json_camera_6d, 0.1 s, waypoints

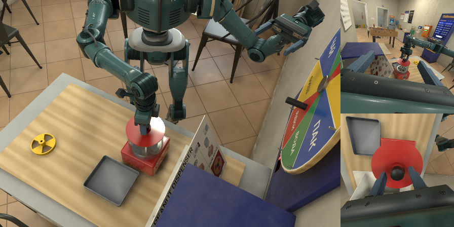R -87 38 910, -7 56 83, 15 -81 56, 55. L 322 -228 821, -79 51 -33, -61 -63 49, 110. Base. Camera 1037, 6 -57 -82
{"right": {"position": [-0.087, 0.038, 0.910], "rotation": [-0.986, -0.163, 0.031, 0.152, -0.814, 0.561], "gripper": 0.055}, "left": {"position": [0.322, -0.228, 0.821], "rotation": [-0.041, -0.585, -0.810, -0.605, -0.630, 0.486], "gripper": 0.110}, "base": [0.000, 0.000, 0.000]}

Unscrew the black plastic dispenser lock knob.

{"right": {"position": [-0.087, 0.038, 0.910], "rotation": [-0.987, -0.160, 0.032, 0.150, -0.813, 0.562], "gripper": 0.015}, "left": {"position": [0.322, -0.227, 0.821], "rotation": [-0.041, -0.585, -0.810, -0.605, -0.631, 0.486], "gripper": 0.110}, "base": [0.000, 0.000, 0.000]}
